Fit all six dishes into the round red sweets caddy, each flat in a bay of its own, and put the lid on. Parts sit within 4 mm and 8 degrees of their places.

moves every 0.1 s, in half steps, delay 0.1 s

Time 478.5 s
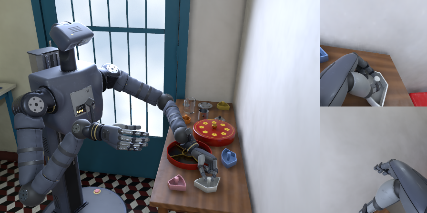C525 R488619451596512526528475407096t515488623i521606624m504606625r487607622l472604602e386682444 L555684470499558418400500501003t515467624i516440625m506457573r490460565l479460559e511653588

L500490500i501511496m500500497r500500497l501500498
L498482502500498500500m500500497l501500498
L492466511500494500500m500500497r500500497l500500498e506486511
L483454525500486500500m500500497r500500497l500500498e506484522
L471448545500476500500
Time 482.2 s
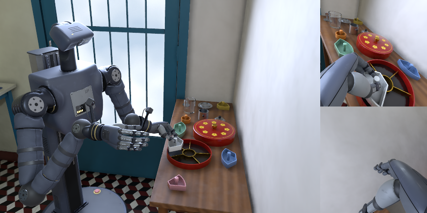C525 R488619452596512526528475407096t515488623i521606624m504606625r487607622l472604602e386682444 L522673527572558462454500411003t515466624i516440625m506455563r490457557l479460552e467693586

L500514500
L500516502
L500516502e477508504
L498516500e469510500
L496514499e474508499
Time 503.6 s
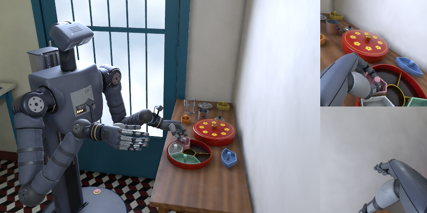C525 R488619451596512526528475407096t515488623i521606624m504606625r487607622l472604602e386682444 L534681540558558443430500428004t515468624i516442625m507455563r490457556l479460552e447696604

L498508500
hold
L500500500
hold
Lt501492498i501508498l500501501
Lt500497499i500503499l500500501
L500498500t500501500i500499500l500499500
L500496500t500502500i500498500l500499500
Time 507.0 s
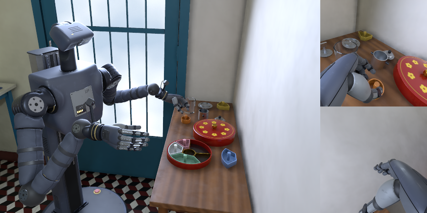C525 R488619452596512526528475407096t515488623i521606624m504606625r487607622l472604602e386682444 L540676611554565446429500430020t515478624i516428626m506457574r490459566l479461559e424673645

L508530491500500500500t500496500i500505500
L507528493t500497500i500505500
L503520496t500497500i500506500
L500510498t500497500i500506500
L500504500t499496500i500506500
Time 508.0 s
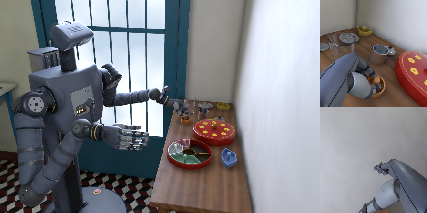C525 R488619452596512526528475407096t515488623i521606624m504606625r487607622l472604602e386682444 L542683609553565446429500430005t515470625i516442626m506457574r490459566l479461559e424675642

Lt501488497i502511496
Lm500500497r500500497
Lt501489497m500500497r500500497l501500498
L500492500m500500497l501500498
L500482498i502511496m500500497r500500497l500500498
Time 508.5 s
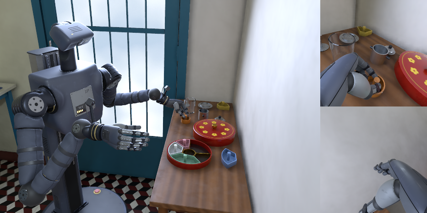C525 R488619452596512526528475407096t515488623i521606624m504606625r487607622l472604602e386682444 L542683609553565446429500430004t515469624i516443625m506456570r490460562l479461556e424675642

L498468487500504500500m500500497l500500498
L500452471500510500500m500500497r500499497l500500498
L500440447500518500500e543476529
L500432427500524500500i501511496m500500497r500499498l500499498e561472532
L500436418500526500500e568472528
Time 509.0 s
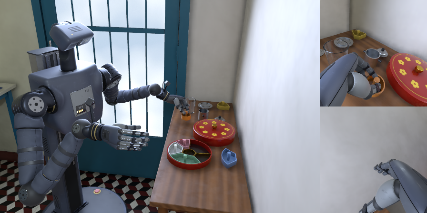C525 R488619452596512526528475407096t515488623i521606624m504606625r487607622l472604602e386682444 L542673603549565442424500435004t515468624i517443625m506456566r490459558l479461553e430672646

L500448418500528500500
L502464417500528500500t502489497m500499499r499499499l500499499
L502478417498528500500
L500492416498528500500
L500498418500528500500e556478503
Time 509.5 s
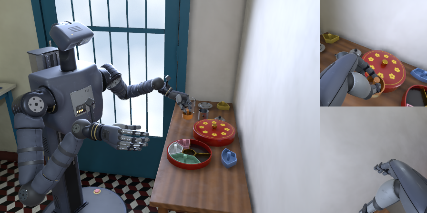C525 R488619452596512526528475407096t515488623i521606624m504606625r487607622l472604602e386682444 L541661580533565432410500456004t515468624i516443625m506455563r490458556l478459551e449666651

L500498418500526500500e561474502
L502500419498526500500e564474498
L502500417498528500500
L502498415500528500500
L500498414500528500500
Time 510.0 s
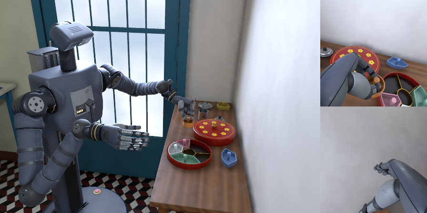C525 R488619452596512526528475407096t515488623i521606624m504606625r487607622l472604602e386682444 L541661557515565425402500481004t515468624i516443625m506455563r490458556l478459551e466659650

L500500416498526500500
L502506419498526500500
L502512419498528500500
L501524423498526500500
L501534433498520500500
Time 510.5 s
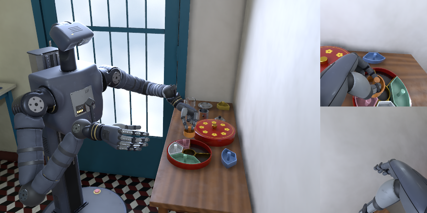C525 R488619452596512526528475407096t515488623i521606624m504606625r487607622l472604602e386682444 L540663534495565424400500506004t515468624i516443625m506455563r490458556l478459551e483655642

L499536453500514498500
L500534471500510500500
L500528488
L499520496
L500512500
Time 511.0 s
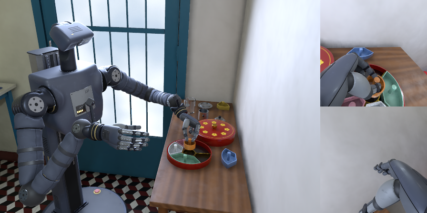C525 R488619451596512526528475407096t515488623i521606624m504606625r487607622l472604602e386682444 L540671523486564425402500518004t515468624i516443625m506455563r490458556l478459551e487661634

hold
hold
hold
hold
Lr500499499l501501502
hold
hold
hold
Ll501501501
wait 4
L498504502
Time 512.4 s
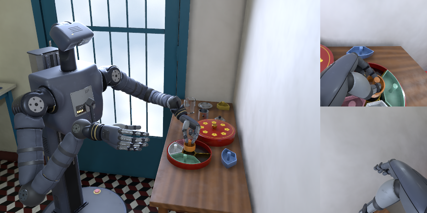C525 R488619451596512526528475407096t515488623i521606624m504606625r487607622l472604602e386682444 L540673523486564425402500518004t515468624i516443625m506455563r490457556l479461553e486662634

L498508502498500500500
L500512500
L500514500
L500516500
L500516500
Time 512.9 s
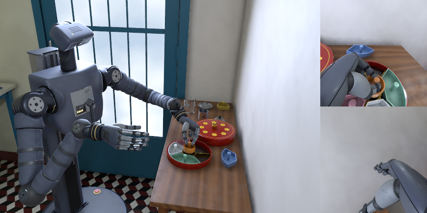C525 R488619451596512526528475407096t515488623i521606624m504606625r487607622l472604602e386682444 L540676523486564424402500518004t515468624i516443625m506455563r490457556l479461553e485663634

L500516500
L500516500
L500516500
L498514500
L498514500
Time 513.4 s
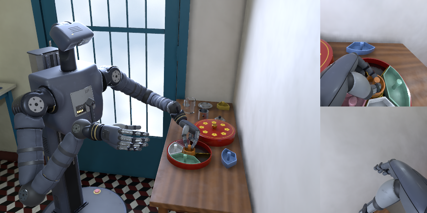C525 R488619451596512526528475407096t515488623i521606624m504606625r487607622l472604602e386682444 L540680523486564424402500518004t515468624i516443625m506455563r490457556l479461553e484665634

L500512500
hold
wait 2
Lt501494498i501506498l500500501
L500498500t501500500i500501500l500500501
L500496500t500502500i500498500l501500500
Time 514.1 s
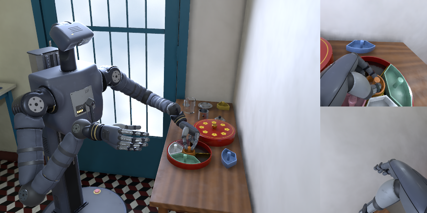C525 R488619451596512526528475407096t515488623i521606624m504606625r487607622l472604602e386682444 L540682523486564424402500518004t516469624i516443625m506455563r490457556l479461553e483665634

L500490500t500503500i500497500l501500500
L500480500t500503500i500496500
L501468504t500507500i499490500m500500502r500501502l500500502
L505454515500494500500t500508500i499488500m500500504r501503503l500500503
L512446531500488500500t499505500m500501504r500502506l500501503
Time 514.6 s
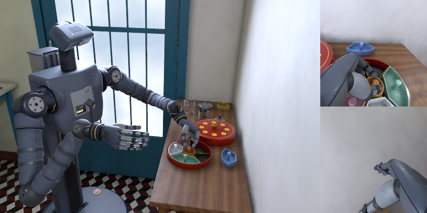C525 R488619451596512526528475407096t515488623i521606624m504606625r487607622l472604602e386682444 L540678523486564424402500518012t516473624i516437626m506455563r490457556l479461553e484664634

L525456560502480500500m500501507r500501504l500500502
L535468582502474500500m500501507r500500503l501500502
L539480591502470500500r500500502
L541490594502468500500r500500502l501500502
L541496594502468500500m500500502r500500502e462484535
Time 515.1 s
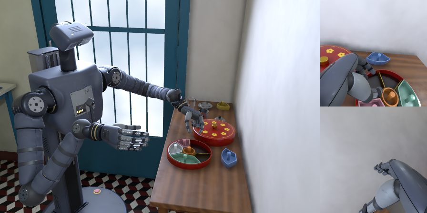C525 R488619452596512526528475407096t515488623i521606624m504606625r487607622l472604602e386682444 L548668541501565424400500498021t515479624i515428626m506457573r490460562l479461557e481656644

L541500592502468500500r500500502e462496527
L541500592502468500500r500500502l500500501e464508517
L541502594502466500500r500500502e467514512
L541502594502466500500e470514506
L541502592502468500500e475514503
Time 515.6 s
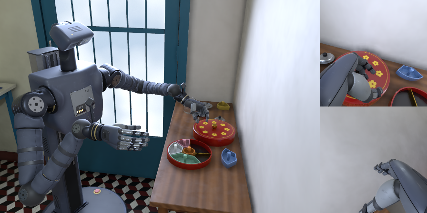C525 R488619451596512526528475407096t515488623i521606624m504606625r487607622l472604602e386682444 L560667566524566428405500469021t515479624i515428626m507457574r490460565l479461559e471655650

L540500589502468500500e482512500
L541500592502466500500e488510500
L541502592502468500500e492508498
L541500590502468500500e498506498
L541500590502468500500e505504497
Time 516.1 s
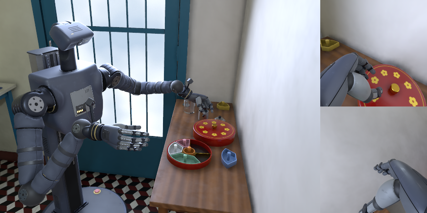C525 R488619451596512526528475407096t515488623i521606624m504606625r487607622l472604602e386682444 L572667591543567439419500442021t515479624i515428626m507457574r490460566l479461560e467658651

L541500590502468500500e509502496
L541500590502466502500e513498494
L541498590502466500500e517494495
L541500590502468500500e521490496
L541500590502468500500e525488495
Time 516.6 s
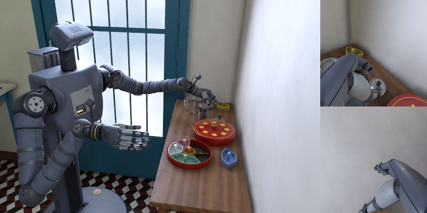C525 R488619452596512526528475407096t515488623i521606624m504606625r487607622l472604602e386682444 L584667617559568456440500420021t515479624i515428626m507457574r490460566l479461560e469658650

L541502590502468502500e528486491
L541506590502468502500e533484490
L542514588502468500500e535484489
L542522588500468500500e538486485
L539526579500470500500e538488481
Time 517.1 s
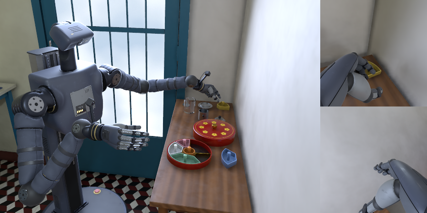C525 R488619452596512526528475407096t515488623i521606624m504606625r487607622l472604602e386682444 L595669642568569475466500406021t515479624i515428626m507457574r490460566l479461560e477654648

L534528568502474500500
L523522547502482500500
L513518529500488500500
L506510511
L502502502
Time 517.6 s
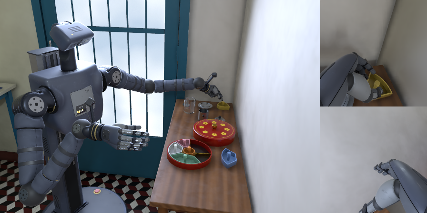C525 R488619452596512526528475407096t515488623i521606624m504606625r487607622l472604602e386682444 L603675659571570490485500401021t515479624i515428626m507457574r490460566l479461560e485652643

hold
hold
L504514499t500495500i500506500
L511528498
L511532498t500495500i500506500
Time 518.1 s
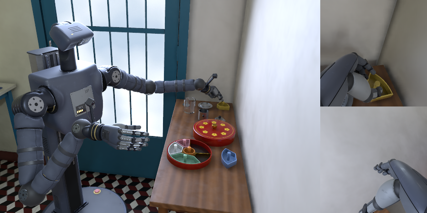C525 R488619452596512526528475407096t515488623i521606624m504606625r487607622l472604602e386682444 L604678659571570490486500401018t515476624i515430626m507457574r490460566l479461560e486653642

L509528498t500496500i500506500
L504520499t500496500i500506500
L502510500t500496500i500506500
L500504500t500496500i501506500
Lt500496500i501506500
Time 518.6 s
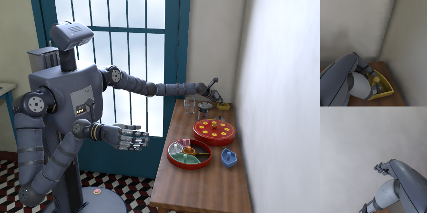C525 R488619452596512526528475407096t515488623i521606624m504606625r487607622l472604602e386682444 L606683659571569490486500401007t515470624i515439626m507457574r490460566l479461560e487655639

Lt500496500i501506500
Lt500497499i500504498
Lt500493498i501508497m500500498r500500498l500499498
Lt501488496i502512495m500500497r500500497l501500497
Li502511496m500500497l501500497
